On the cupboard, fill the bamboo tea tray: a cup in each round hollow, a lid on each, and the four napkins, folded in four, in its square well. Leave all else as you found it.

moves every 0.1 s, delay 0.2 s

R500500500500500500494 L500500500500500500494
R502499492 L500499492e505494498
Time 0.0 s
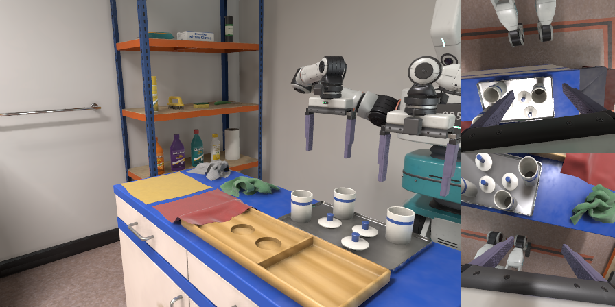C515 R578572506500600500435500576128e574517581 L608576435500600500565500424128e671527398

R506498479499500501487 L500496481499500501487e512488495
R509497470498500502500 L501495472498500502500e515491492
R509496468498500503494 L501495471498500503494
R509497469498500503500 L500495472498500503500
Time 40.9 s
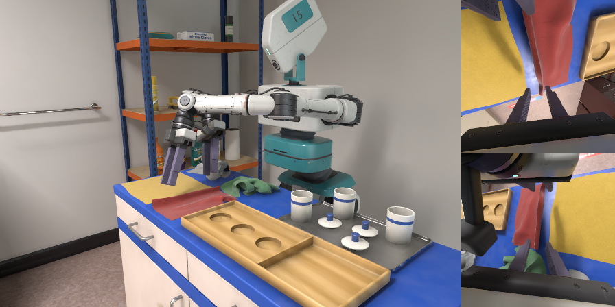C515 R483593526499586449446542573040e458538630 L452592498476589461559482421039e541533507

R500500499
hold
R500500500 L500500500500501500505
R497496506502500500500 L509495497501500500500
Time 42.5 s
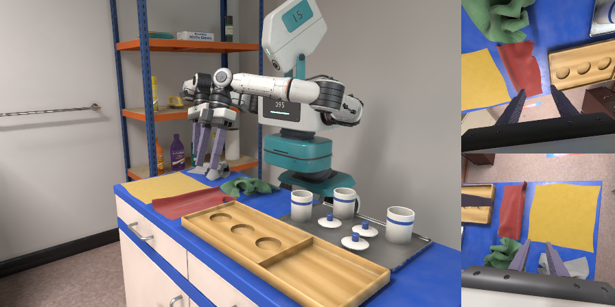C515 R473580544494595468442523578040e458529637 L484576487477593473559491420066e568525482

R491494512506499502500 L530497489503499499503
R491495511505500501500e502492501 L530498489503499499500
R491496510504500501500 L530500490502499500500
R490496511 L530500490502499500500
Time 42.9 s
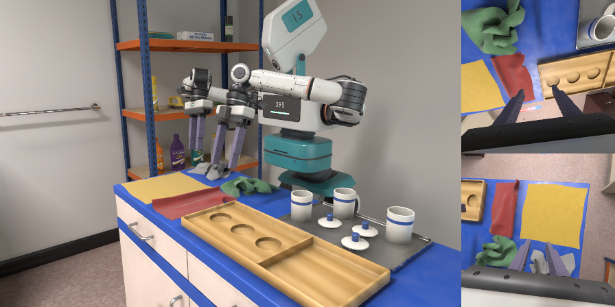C515 R469577549492596475441516579040e458527638 L495575483477595477559494420073e581526476

R490496510502500501500 L530500489501498499505
R491496509502500501500 L530501489501498499500
R492496509503500501500 L531502490
R491496509502500501500 L531502489502499499500
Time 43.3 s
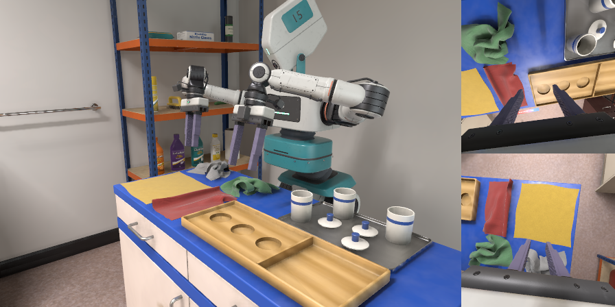C515 R464575554491597479441511580040e459525640 L510575478478595479561496421078e594528472

R491497509502500501500 L531502489502498499505
R491497508502500501500 L531503489
R492497507503500501500 L531503489501499499500
R492498507503500501500 L531504489502499499500
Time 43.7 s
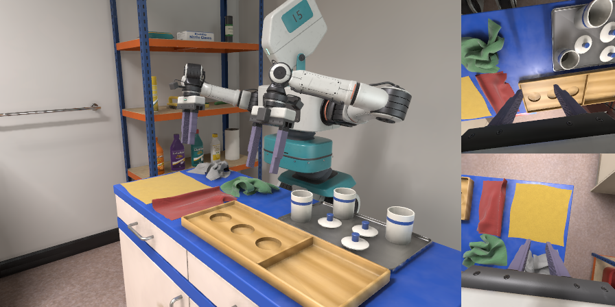C515 R460574558489598483441508580040e459524642 L524576473479596480563498422083e607530470

R492498507502500501500 L531505489501498500505
R492498506502500502500 L531506489501498500500
R492498506502500502500 L531506489
R491499505502500501500 L531508489501499499500
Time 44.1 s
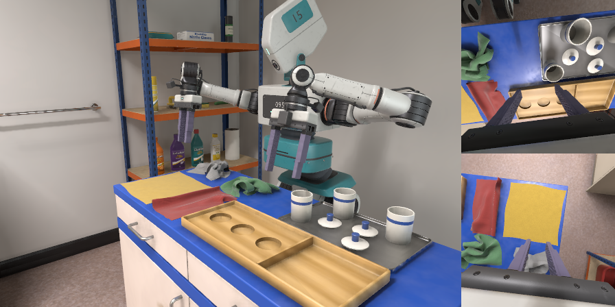C515 R457572561488598486440504580040e459524643 L538577468479596482564499423088e621534471

R491499504502500501500 L531509489502498499500
R494500502 L522506492
R498500501501500500500 L509503497500500500503
hold
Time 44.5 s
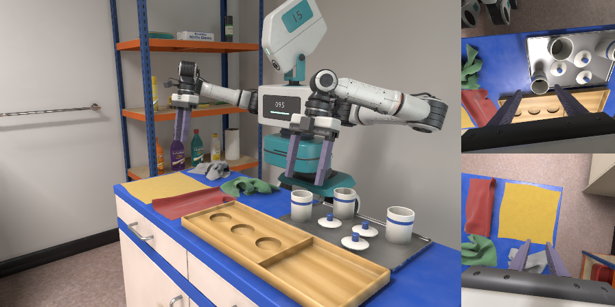C515 R453572563486598489440501580040e459523644 L551581463480597483566501425088e635538474

L500500500
hold
hold
hold
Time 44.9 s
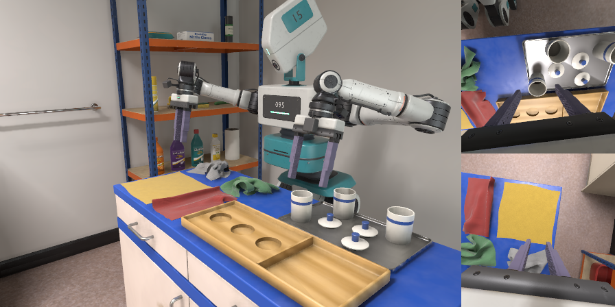C515 R453572563487599490440500580040e459523643 L552581463480596483565500424091e637539475

L498507499500499499496
L496515497500499499493
L495519496
L496518497500500500490
L496518497
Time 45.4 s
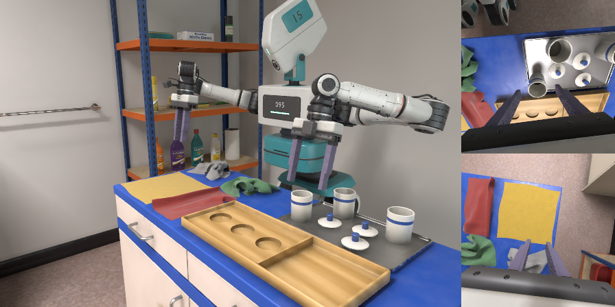C515 R453572563487599490440500580040e459523643 L551584462481597483566500425091e636539475

L495518497500500500497
L495518497
L496516497
L498510498
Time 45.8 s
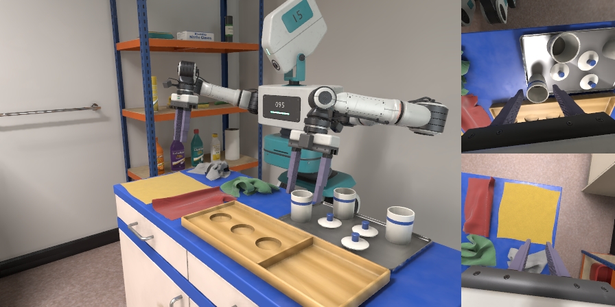C515 R453572563486599490440500580040e459523643 L549592461481597483566500425078e636541474

hold
hold
hold
L500500500500500500495
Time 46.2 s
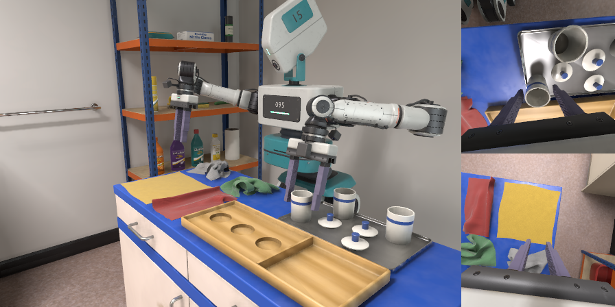C515 R453572563486599490440500580040e459523643 L548597460481597483566500425078e635542474

hold
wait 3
L500500500500500500495
hold
L500500500500500500495
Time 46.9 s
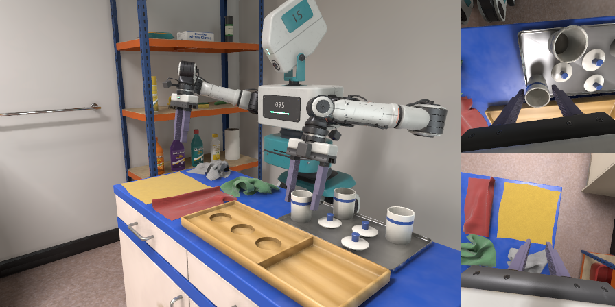C515 R453572563486599490440500580040e459523643 L548597460481597483566500425073e635542474

hold
L500500500500500500495
hold
L500500500500500500495
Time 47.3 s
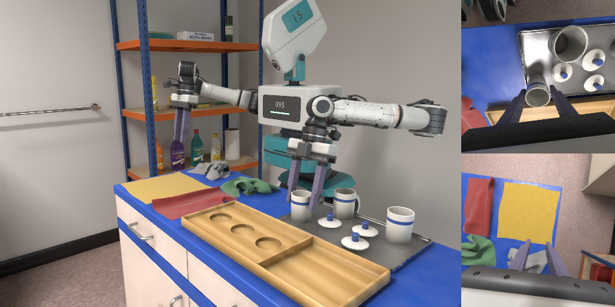C515 R453572563486599490440500580040e459523643 L548597460481597483566500425063e635542474

hold
L500500500500500500495
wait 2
L500492500
L499484500
L498480500
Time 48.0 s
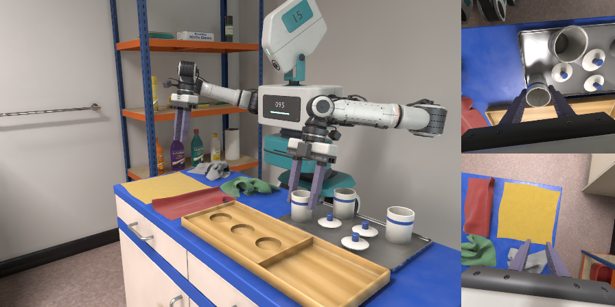C515 R453572563486599490440500580040e459523643 L548597460481597483566500425057e635542474

L498482500e496493499
L498485500500499501500e497492500
L496487500
L491490500
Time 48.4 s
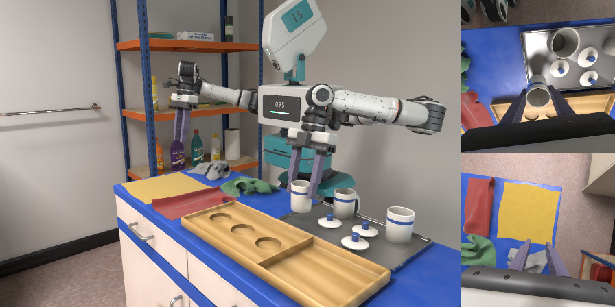C515 R453572563486599490440500580040e459523643 L547589460481597483566500425057e634540474

L485491500
L478493499
L471493499
L466494499
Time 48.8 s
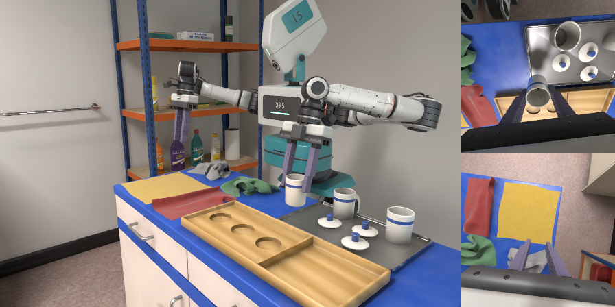C515 R453572563486599490440500580040e459524643 L542585460480597483567500425057e630537473

L463495499
L463496498
L465497498
L466499499
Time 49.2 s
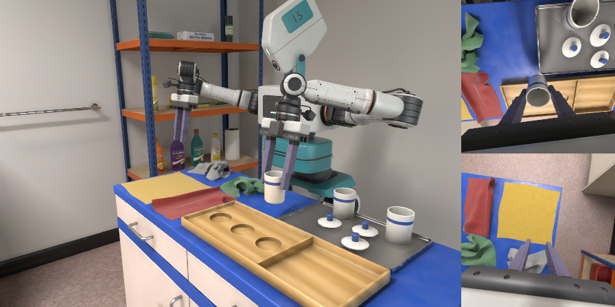C515 R453572563486599490440500580040e459524643 L527582459481597483567500425057e615534470

L467501499
L467502499
L466502499
L467503498
